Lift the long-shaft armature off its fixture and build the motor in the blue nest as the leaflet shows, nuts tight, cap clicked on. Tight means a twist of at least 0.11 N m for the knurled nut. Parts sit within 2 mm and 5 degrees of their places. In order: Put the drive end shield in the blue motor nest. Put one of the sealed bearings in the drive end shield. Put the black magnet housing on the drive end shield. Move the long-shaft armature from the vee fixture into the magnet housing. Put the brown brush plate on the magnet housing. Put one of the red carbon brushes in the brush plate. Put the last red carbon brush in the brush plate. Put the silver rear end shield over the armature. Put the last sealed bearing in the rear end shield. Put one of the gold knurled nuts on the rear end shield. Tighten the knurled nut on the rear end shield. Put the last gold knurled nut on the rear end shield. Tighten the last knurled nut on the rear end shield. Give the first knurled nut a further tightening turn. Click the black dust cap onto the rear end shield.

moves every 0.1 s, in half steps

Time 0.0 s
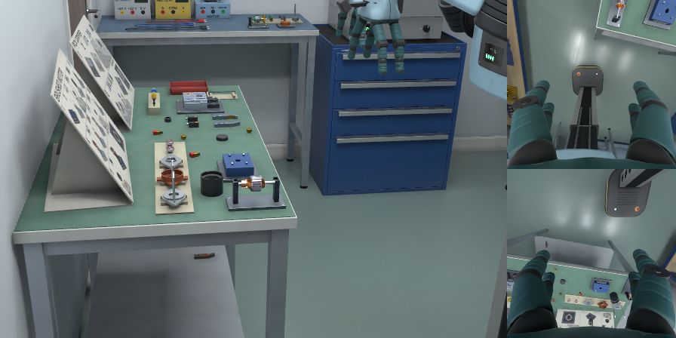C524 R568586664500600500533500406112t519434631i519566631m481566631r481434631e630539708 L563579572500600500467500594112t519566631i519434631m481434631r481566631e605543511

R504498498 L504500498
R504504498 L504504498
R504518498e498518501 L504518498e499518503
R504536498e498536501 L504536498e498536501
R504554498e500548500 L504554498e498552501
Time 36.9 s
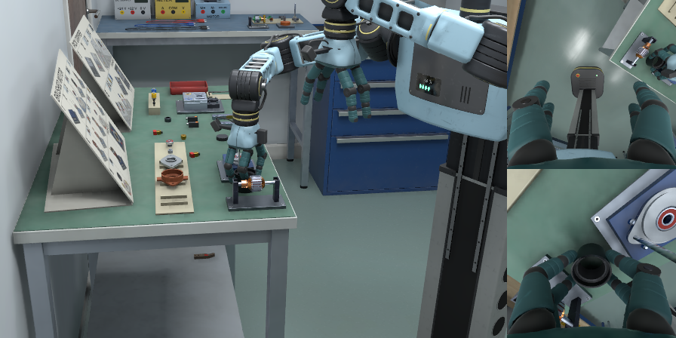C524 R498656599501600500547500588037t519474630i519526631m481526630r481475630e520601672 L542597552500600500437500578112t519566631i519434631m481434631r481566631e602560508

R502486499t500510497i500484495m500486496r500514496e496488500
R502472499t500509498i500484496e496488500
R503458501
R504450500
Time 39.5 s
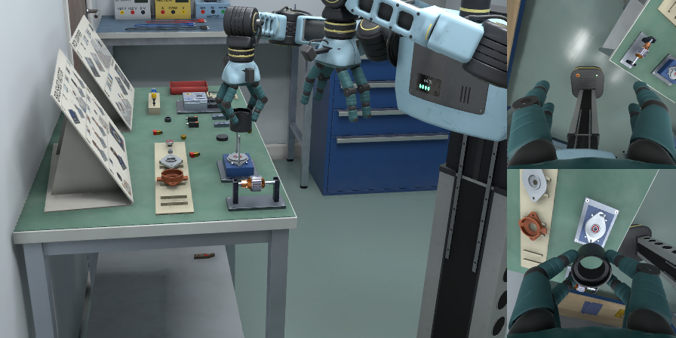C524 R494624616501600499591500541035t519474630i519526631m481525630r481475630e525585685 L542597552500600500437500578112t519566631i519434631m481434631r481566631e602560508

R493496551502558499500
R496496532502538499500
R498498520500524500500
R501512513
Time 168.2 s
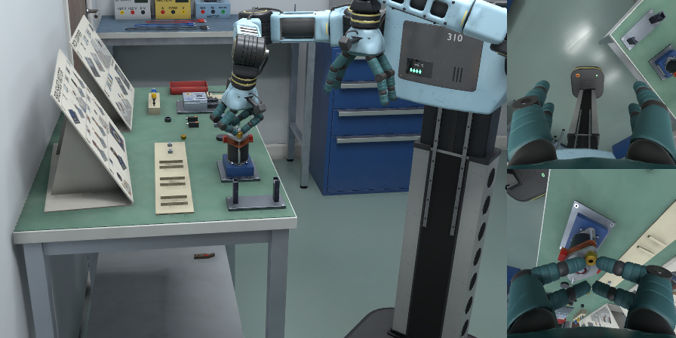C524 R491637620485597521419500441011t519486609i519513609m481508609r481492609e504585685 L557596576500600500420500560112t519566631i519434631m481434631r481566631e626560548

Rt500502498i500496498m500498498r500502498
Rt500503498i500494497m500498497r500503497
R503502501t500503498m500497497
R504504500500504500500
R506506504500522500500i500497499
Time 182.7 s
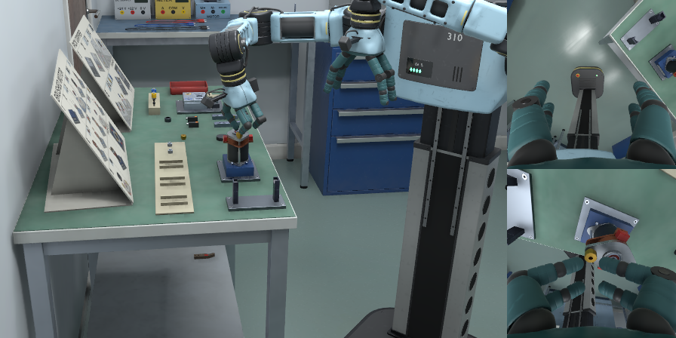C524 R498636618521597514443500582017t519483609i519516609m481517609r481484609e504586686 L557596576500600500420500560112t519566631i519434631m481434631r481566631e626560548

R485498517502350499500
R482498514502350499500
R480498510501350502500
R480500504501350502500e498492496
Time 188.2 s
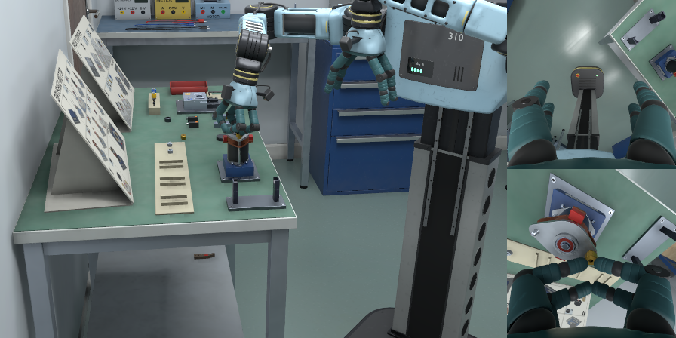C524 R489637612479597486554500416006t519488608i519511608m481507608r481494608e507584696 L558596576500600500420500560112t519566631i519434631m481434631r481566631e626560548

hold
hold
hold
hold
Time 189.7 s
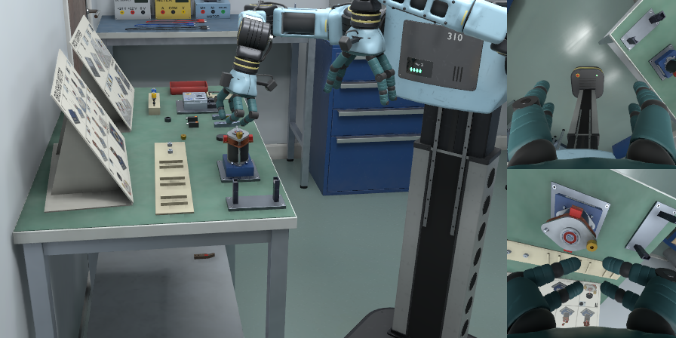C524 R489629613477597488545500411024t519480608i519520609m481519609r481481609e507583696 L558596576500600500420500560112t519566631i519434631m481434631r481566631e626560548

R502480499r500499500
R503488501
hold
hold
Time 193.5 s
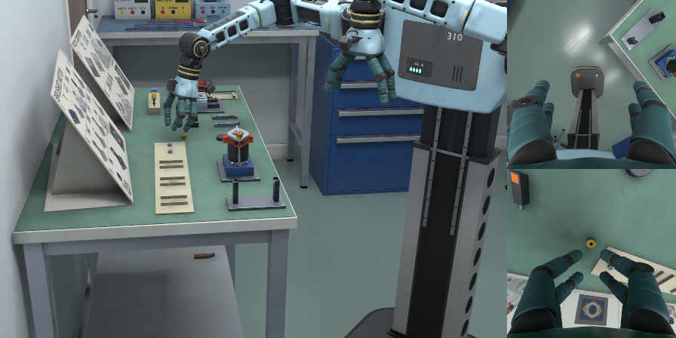C524 R449652677478597486552500415024t519480631i519520631m481520631r481480631e525577722 L557596576500600500420500560112t519566631i519434631m481434631r481566631e626560548

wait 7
R504512500
R504526500
R504534500
R503532501
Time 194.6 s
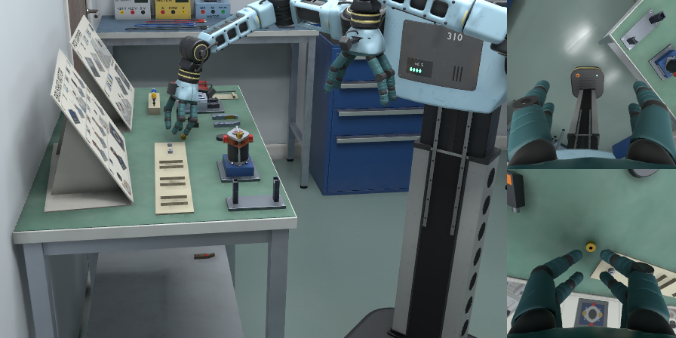C524 R449656677478597486552500415024t519480631i519520631m481520631r481480631e524577722 L557596576500600500420500560112t519566631i519434631m481434631r481566631e626560548

R503524501
R504516500
R504508500
hold
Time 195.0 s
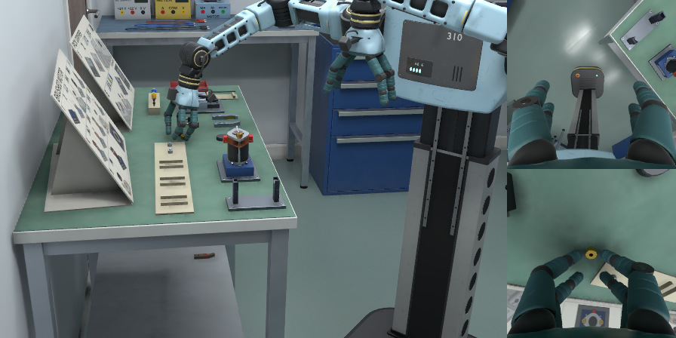C524 R449659677478597486552500415024t519480631i519520631m481520631r481480631e523577721 L557596576500600500420500560112t519566631i519434631m481434631r481566631e626560548

R502500499
hold
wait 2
Rt500506500i500495500m500495500r500505501
Rr500509501
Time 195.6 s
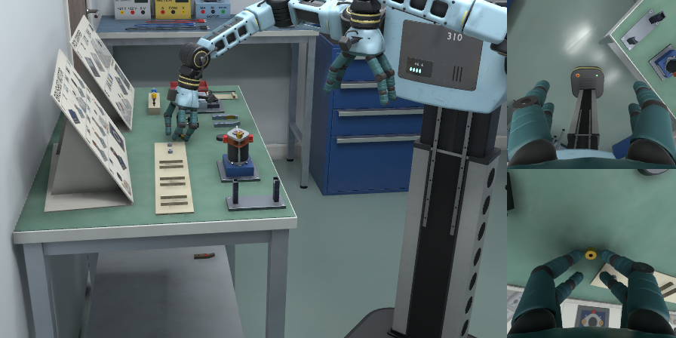C524 R449659677478597486552500415022t519481631i519519631m481519631r481480631e523577721 L557596576500600500420500560112t519566631i519434631m481434631r481566631e626560548

Rt500506500i500495500m500495500r500504501
Rt500504500i500495500m500495500r500506500
Rt500504499i500496499m500496499r500504499
Rr500503498
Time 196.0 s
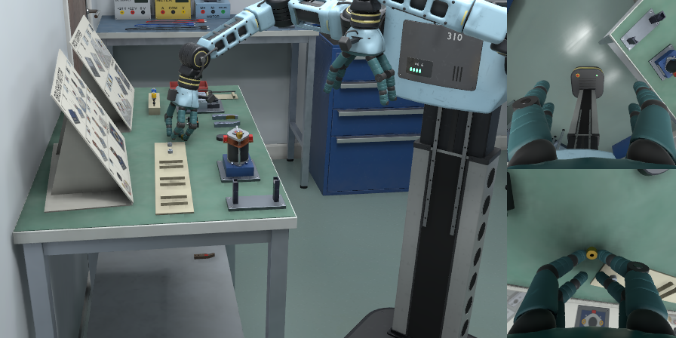C524 R449659677478597486552500415013t519486632i519515632m481513631r481487631e523577721 L557596576500600500420500560112t519566631i519434631m481434631r481566631e626560548

R503496501t500504498i500494498m500496498r500503498
R503482501m500497499
R503468501
R504458500
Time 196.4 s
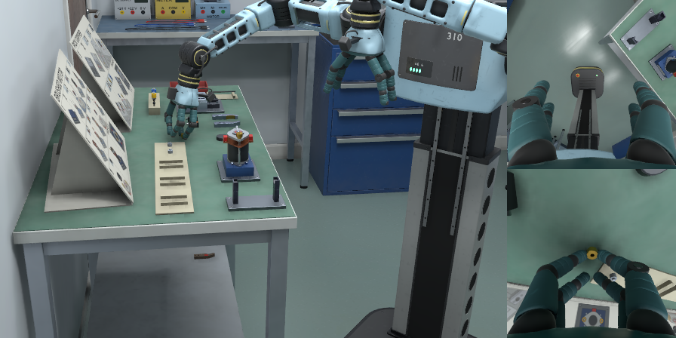C524 R449658677478597486552500415012t519487631i519515631m481510630r481490630e524577721 L557596576500600500420500560112t519566631i519434631m481434631r481566631e626560548

R504458500e508502508
R504464500
R503474501
hold
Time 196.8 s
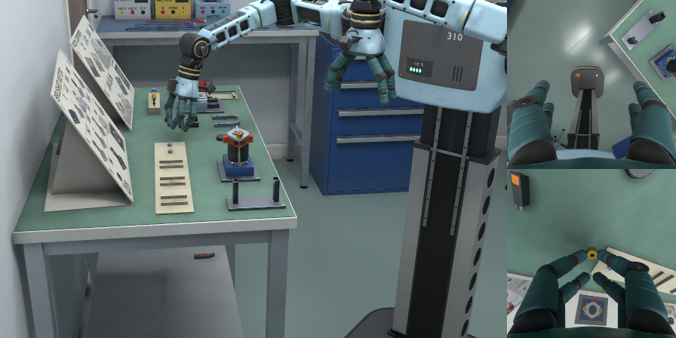C524 R449652677478597486552500415012t519487631i519515631m481510630r481490630e525577723 L557596576500600500420500560112t519566631i519434631m481434631r481566631e626560548

hold
hold
hold
hold
R507484497500486500500
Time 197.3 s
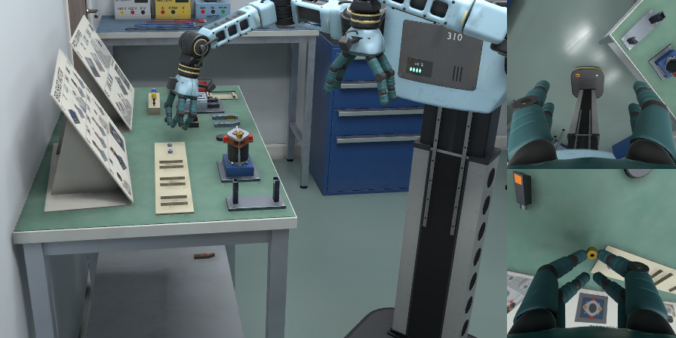C524 R449651677478597486552500415012t519487631i519515631m481510630r481490630e525577723 L557596576500600500420500560112t519566631i519434631m481434631r481566631e626560548

R510474492500468500500
R518466482500434500500
R526466474500404500500
R532468467500380500500
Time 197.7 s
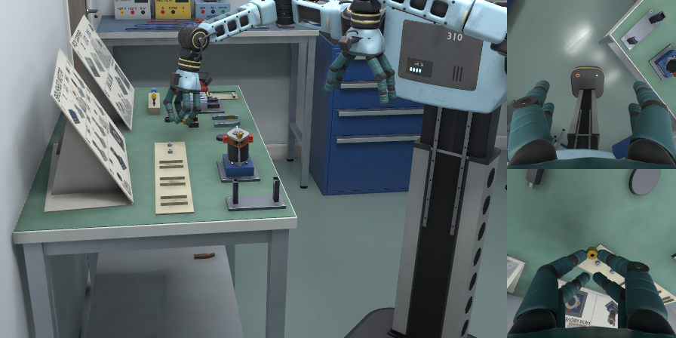C524 R452647674484597480579500438012t519487631i519515631m481510630r481490629e526577723 L557596576500600500420500560112t519566631i519434631m481434631r481566631e626560548

R533470465500368500500e484516487
R534470462500362500500
R533470460499362498500
R533470460499360498500
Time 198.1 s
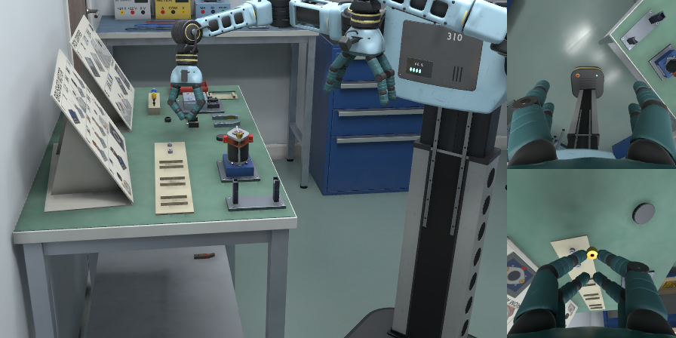C524 R457643669502597475600499506012t519487631i519515631m481510630r481490629e523579721 L557596576500600500420500560112t519566631i519434631m481434631r481566631e626560548

R533470460499360498500
R535470459500360500500
R537470459500362500500
R537470459500362500500
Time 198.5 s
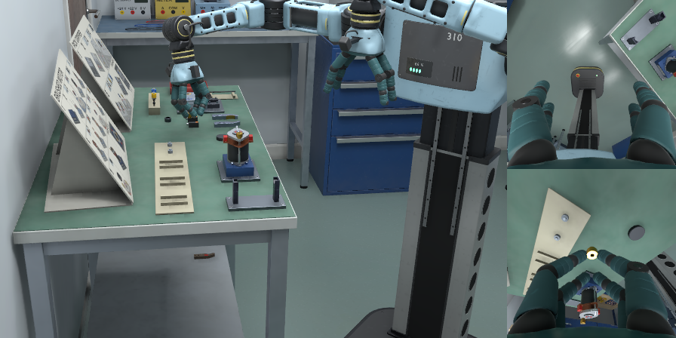C524 R462638662519597484569499572012t519487631i519515631m481509630r481490629e517580714 L557596576500600500420500560112t519566631i519434631m481434631r481566631e626560548

R536470457500362500500
R536470457500362500500
R537470459500362500500
R539470458502362499500
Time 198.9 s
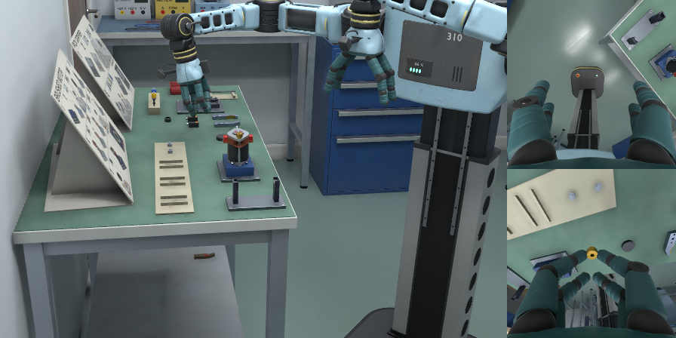C524 R468634656525597501502499600012t519487631i519515631m481509630r481490629e512581708 L557596576500600500420500560112t519566631i519434631m481434631r481566631e626560548

R539470458502362499500
R539470458502362499500
R540470460500362500500
R540472460500362500500
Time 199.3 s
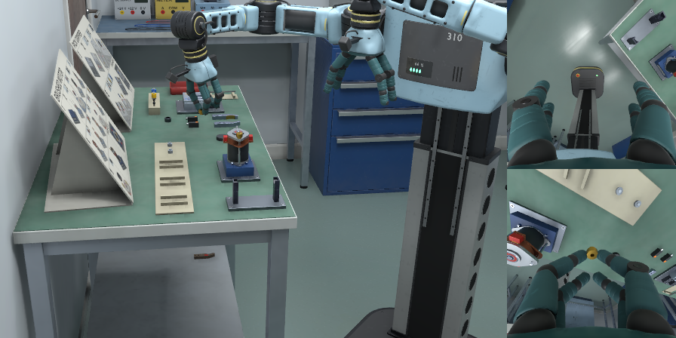C524 R473629650517597518434498575012t519487631i519515631m481509630r481490629e510581702 L557596576500600500420500560112t519566631i519434631m481434631r481566631e626560548

R542474459500360500500
R542482461500362500500
R542488461500362500500
R540494462500362500500
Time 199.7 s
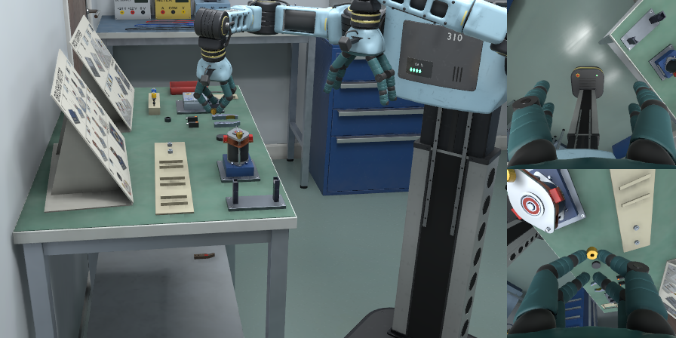C524 R479627644500597524401497511012t519487631i519515631m481509630r481490629e509581701 L557596576500600500420500560112t519566631i519434631m481434631r481566631e626560548

R540496462500362500500
R541498464500362500500
R541498464500362500500
R540500466500366500500
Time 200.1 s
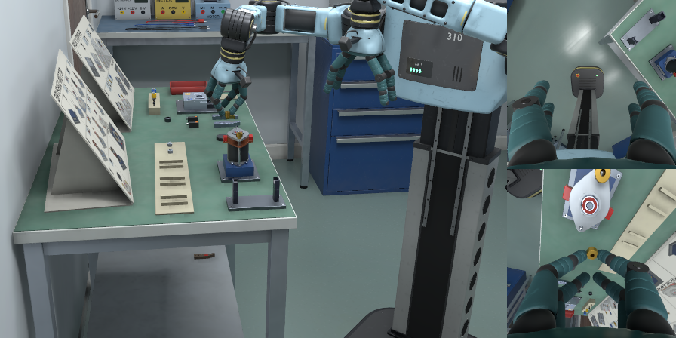C524 R484627638483597518420497441012t519487631i519515631m481509630r481490629e509581702 L557596576500600500420500560112t519566631i519434631m481434631r481566631e626560548

R536502468500376500500
R527510476500406500500
R518516486500440500500
R510518494
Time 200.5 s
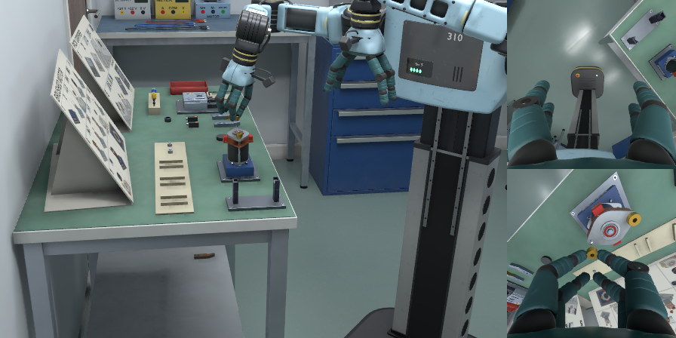C524 R488629634476597508457497410012t519487631i519515631m481509630r481490629e511581705 L557596576500600500420500560112t519566631i519434631m481434631r481566631e626560548

R506516498
hold
hold
R504500500
hold
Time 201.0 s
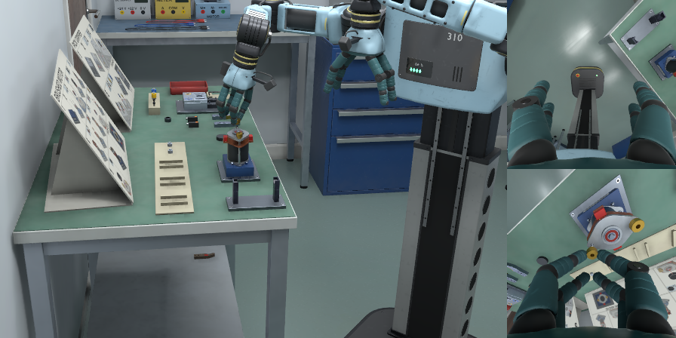C524 R488630634476597507460497408012t519487631i519515631m481509630r481490629e511581706 L557596576500600500420500560112t519566631i519434631m481434631r481566631e626560548

hold
R504502498
R504506498
R502510499
R503510501
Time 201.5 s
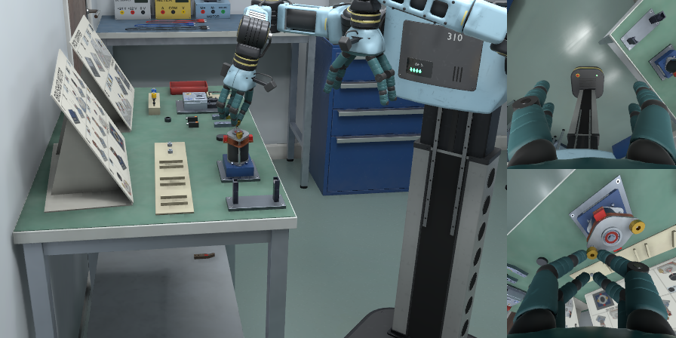C524 R488631634476597507460497408012t519487631i519515631m481509630r481490629e511581705 L557596576500600500420500560112t519566631i519434631m481434631r481566631e626560548

R503510501
hold
R504504500
hold
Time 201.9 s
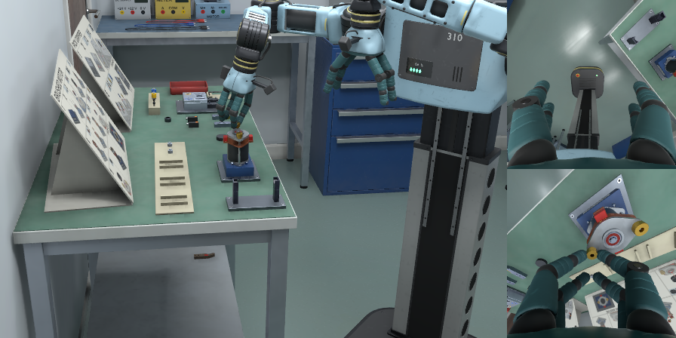C524 R488633634476597507460497408012t519487631i519515631m481509630r481490629e511581705 L557596576500600500420500560112t519566631i519434631m481434631r481566631e626560548

hold
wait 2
R505498502500520500500
R507498506500544500500
R509500507500578500500
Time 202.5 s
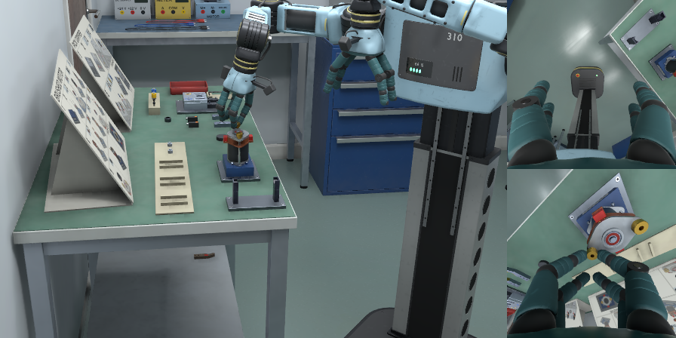C524 R488633634477597509452497412011t519487631i519515631m481509630r481490629e511581705 L557596576500600500420500560112t519566631i519434631m481434631r481566631e626560548

R513500510500602500500
R515500511500620500500
R518498508500628500500
R520498507500632500500
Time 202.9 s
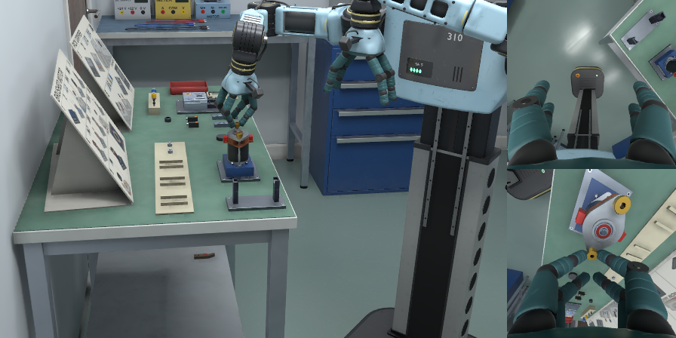C524 R490633636486597520412497453011t519487631i519515631m481509630r481490629e509583700 L557596576500600500420500560112t519566631i519434631m481434631r481566631e626560548

R520498502501634502500
R522498500503634501500
R520498496502634499500
R521498493502634499500
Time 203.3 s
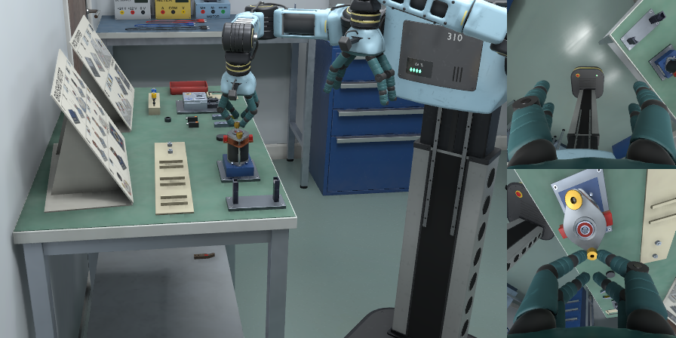C524 R493633636503597524403497522011t519487631i519515631m481509630r481490629e507584697 L557596576500600500420500560112t519566631i519434631m481434631r481566631e626560548

R518500491500632500500
R517500489500632500500
R514498486500632500500
R510498483500634500500
